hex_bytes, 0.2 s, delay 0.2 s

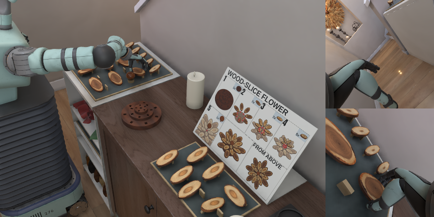R -132 970 1527, 14 98 -10, 80 -5 59, 52, tips 13 5 105, 17 71 106, 4 70 105. L -847 1008 1884, 1 100 0, -85 0 -52, 81, tips 13 10 103, 18 -89 104, 3 -90 105. Base. Camera 1816, -1 62 78, 100 1 0

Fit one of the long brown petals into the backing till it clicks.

7F88067EF80080080097A8198F57CC80075E7E58007AC7F3800800800800800800000800800800800800800800800800800800800
